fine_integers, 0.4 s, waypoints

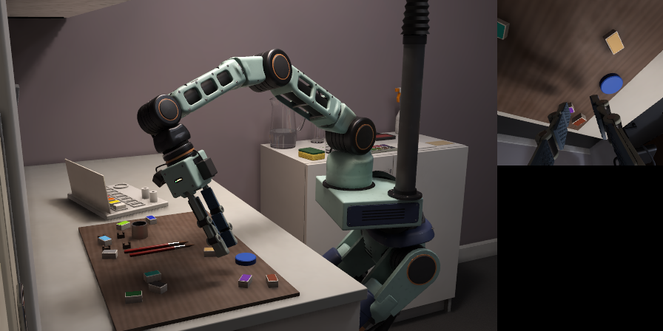R 437 434 78, -41 18 -89, -45 -89 3, 37. Base. Camera 534 1446 482, -14 -96 -24, -99 15 -1
43726,43404,7781,-28984,6973,6988,3675,0,0,0

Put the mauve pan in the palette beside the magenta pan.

41266,48623,6381,-28584,6457,7633,3676,95,-47,-1
